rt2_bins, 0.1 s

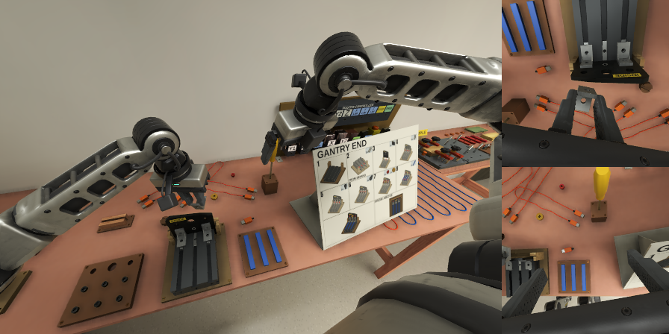R 386 -251 311, 37 0 -93, 0 -100 0, 110. L 437 -16 189, 9 -13 -99, 48 87 -7, 24. Base. Camera 118 -34 546, 70 -31 -64, -41 -91 0

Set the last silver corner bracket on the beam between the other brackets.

0 128 128 128 128 128 128 0 122 128 128 133 123 95 202 128 128 128
